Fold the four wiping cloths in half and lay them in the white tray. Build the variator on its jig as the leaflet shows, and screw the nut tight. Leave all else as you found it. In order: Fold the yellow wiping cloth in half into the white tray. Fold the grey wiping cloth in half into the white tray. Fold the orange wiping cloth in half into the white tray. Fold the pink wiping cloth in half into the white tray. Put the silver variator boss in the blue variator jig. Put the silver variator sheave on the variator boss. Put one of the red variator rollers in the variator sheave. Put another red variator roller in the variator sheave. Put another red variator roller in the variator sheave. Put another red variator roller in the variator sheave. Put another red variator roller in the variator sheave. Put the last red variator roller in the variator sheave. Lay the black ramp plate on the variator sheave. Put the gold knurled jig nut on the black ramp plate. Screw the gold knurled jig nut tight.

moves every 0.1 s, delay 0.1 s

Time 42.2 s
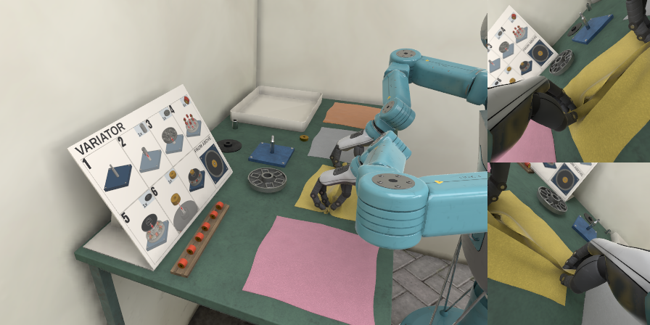C530 R577635475500600500410500544005t516542621i521558624m504565623e628571530 L555635430500600501590501456004t516459622i521445624m504435624e551576351

Rt501508497i499492497m500498500 Lm500503499
Rt501509497 Lt501490497i500510497
Lm500503500
Ri500491498m500498500
Lt501489496i499511496m500504500
Rt501509497 Lm500504499
Rt501511496m500498499 Lt501488496
Ri499490496 Li499512496
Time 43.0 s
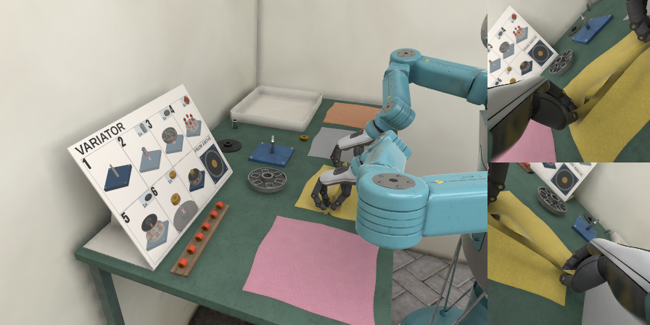C530 R577635475500600500410500544004t516541622i521557625m504563624e629571530 L555635430500600501590501457003t516459622i521445625m504437624e551576351

Rm500498500
Lt501487495m500504498
L501503500m500504499
Rm500498499 Li498512495m500504499
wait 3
Li500513495
hold
Lt501486495
hold
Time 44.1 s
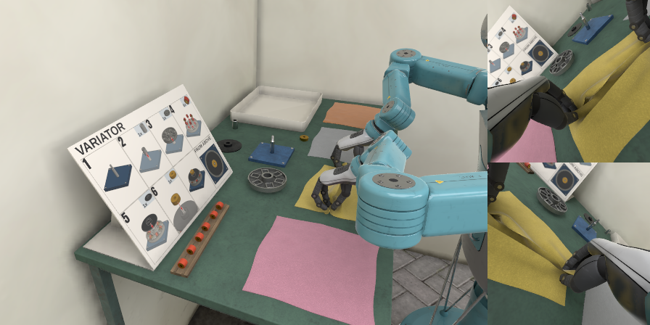C530 R577635475499600500410500544003t516541622i521557624m504562624e629571530 L555635430500600501590501457002t516459623i522446626m504440624e551576351

hold
hold
Lm500504499
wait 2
Lt501485494
hold
R501501500 L501502499
R502500499 L502501499
R502498499500499499500 L502500499499500499500
R501497500 L502499500
L501499500i498513495
R500499500
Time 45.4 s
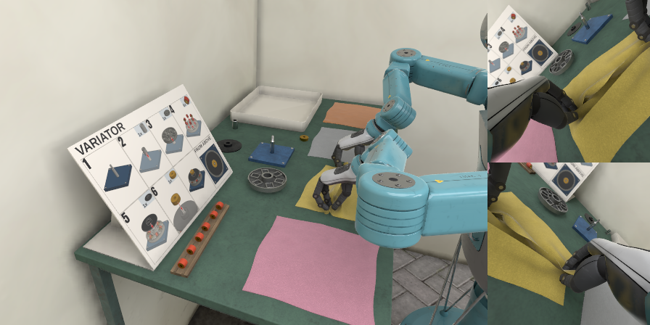C530 R577634475501600500410500543003t516541622i521558624m504562624e629571530 L556634430500600500590500456000t516459623i522446626m504441624e551575351

hold
hold
Li499514495
hold
R499500500 L499500500t501485494
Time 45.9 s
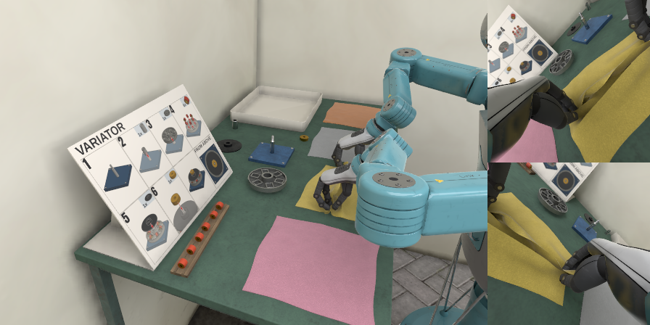C530 R577634475501600500410500543003t516541622i521558624m504562624e629570530 L556634430500600500590499456000t516459623i522447626m504443623e551575351

R498500501 L498500501i497513494m500502500 B498500500
R497501501 L497500501 B496500500
R496500502 L496500502t501484494 B495500500
R494500502 L495500502 B495500500
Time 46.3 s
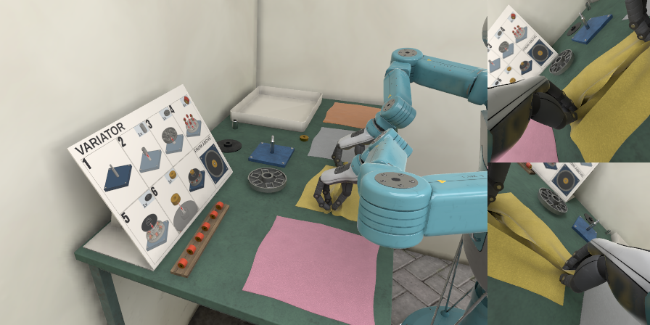C530 R578634475501600500410500543003t516541622i521558624m504562624e629571530 L556634430501600500590499457000t514459623i521446626m504443624e552575351

R493500503 L493501503 B494500500
R492500503 L492500503i500515494 B492499500
R492500503 L491500503 B490499500
R491501504 L490500504 B490500500
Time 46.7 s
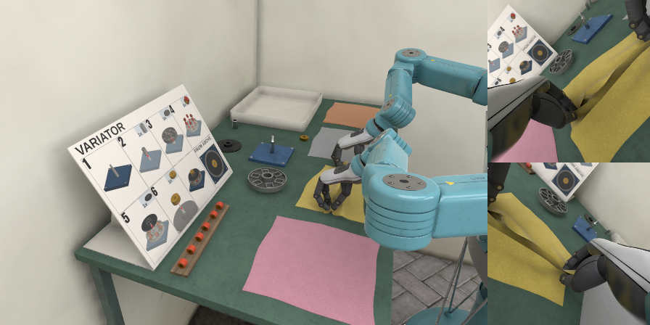C530 R577634475501600500410501543003t516541622i521558624m504562624e632571529 L556634430501600500590499456000t515458623i522446626m504443624e555575350

R489501504 L489501504 B489500500
R487500504 L488501504 B488499500
R488500504 L489500505 B487499500
R487500505 L488500505 B486499500
